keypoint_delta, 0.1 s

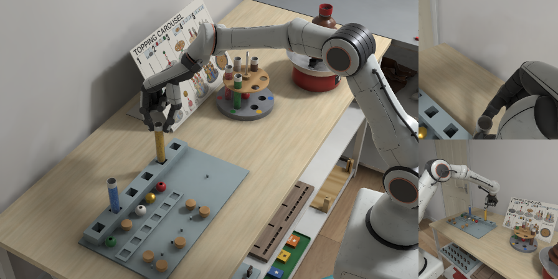R -140 1119 1350, -6 93 -37, -98 1 19, 8, tips 21 46 176, 23 87 178, 9 62 95, -14 57 85, -30 57 76. Base. Camera 1290, 0 66 76, 100 0 0

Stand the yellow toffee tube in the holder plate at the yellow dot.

R514488511488500501503500499t501511497i501490497m500500496r499501496l500501497 B500500500
